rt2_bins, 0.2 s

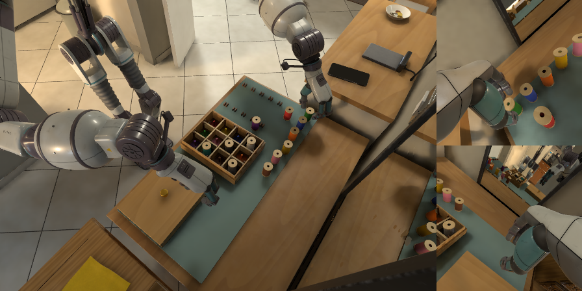R 796 -295 182, -1 0 -100, 98 17 -1, 42, tips 21 27 153, 30 89 154, 6 89 154. L 898 257 70, -1 0 -100, -97 26 1, 41, tips 21 -27 153, 30 -89 154, 6 -89 154. Camera 1025 -485 899, -32 41 -85, 79 61 -1

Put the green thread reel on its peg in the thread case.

0 128 128 128 128 128 128 164 128 128 128 128 128 128 128 128 128 128 128 127 128 128 128 187 129 123 129 128 131 129 127 131 129
